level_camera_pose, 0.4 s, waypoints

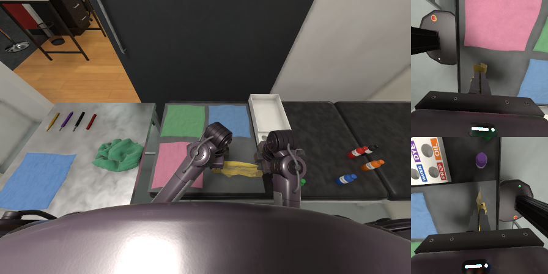R 225 586 217, 0 100 0, 0 0 -100, 3. L 38 579 232, 0 100 0, 1 0 100, 2. Base. Camera 749, 0 85 52, 100 0 0
R556646304500600500500500400003 L509645308500600500501500600002 B500500500

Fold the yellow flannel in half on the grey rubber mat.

R556653306500600500500500400005 L509650310500600500501500600000
